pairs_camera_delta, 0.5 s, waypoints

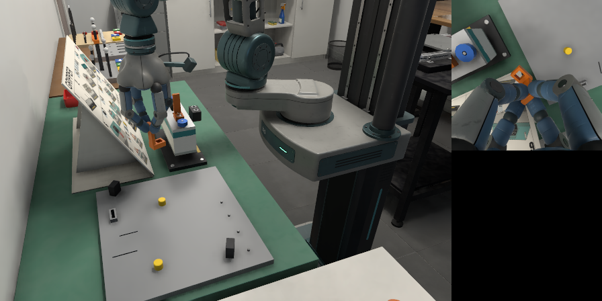R -167 -59 769, 0 86 51, -76 33 -55, 2, tips 0 -9 157, 15 0 157, 0 11 157, -15 0 157. Base. Camera 1359, -1 -85 -53

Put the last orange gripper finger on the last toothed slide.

position x=-17 y=-104 z=+55 rotation rx=+0.4 ry=-38.6 rz=-23.8 grip=-2 thumb thumb_x=+0 thumb_y=+17 thumb_z=-10 index index_x=-27 index_y=+0 index_z=-16 middle middle_x=+0 middle_y=-25 middle_z=-17 ring ring_x=+27 ring_y=+0 ring_z=-16 | base forward=+0 left=+0 turn_left=+0.0
